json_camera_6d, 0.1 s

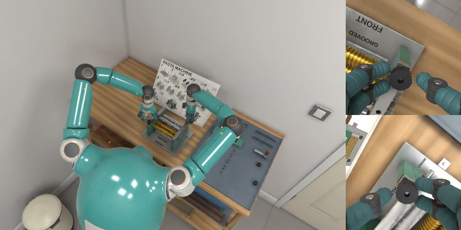R 90 20 1407, -7 62 78, 8 78 -62, 25, tips 0 -22 145, 12 21 146, -12 20 146. L -140 33 1378, -5 63 78, -98 -17 7, 29, tips 0 23 145, 12 -23 147, -12 -23 147. Base. Camera 1249, 6 -63 -78
{"right": {"position": [0.090, 0.020, 1.407], "rotation": [0.994, -0.025, 0.103, 0.083, 0.783, -0.616], "gripper": 0.025, "thumb": [0.000, -0.022, 0.145], "index": [0.012, 0.021, 0.146], "middle": [-0.012, 0.020, 0.146]}, "left": {"position": [-0.140, 0.033, 1.378], "rotation": [-0.172, 0.761, -0.625, -0.984, -0.168, 0.066], "gripper": 0.029, "thumb": [0.000, 0.023, 0.145], "index": [0.012, -0.023, 0.147], "middle": [-0.012, -0.023, 0.147]}, "base": [0.000, 0.000, 0.000]}

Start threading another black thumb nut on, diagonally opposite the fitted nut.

{"right": {"position": [0.090, 0.020, 1.407], "rotation": [0.840, -0.390, 0.378, 0.539, 0.683, -0.493], "gripper": 0.025, "thumb": [0.000, -0.021, 0.144], "index": [0.012, 0.020, 0.146], "middle": [-0.012, 0.020, 0.146]}, "left": {"position": [-0.140, 0.033, 1.379], "rotation": [-0.173, 0.761, -0.625, -0.984, -0.168, 0.067], "gripper": 0.029, "thumb": [0.000, 0.024, 0.145], "index": [0.012, -0.022, 0.147], "middle": [-0.012, -0.023, 0.147]}, "base": [0.000, 0.000, 0.000]}
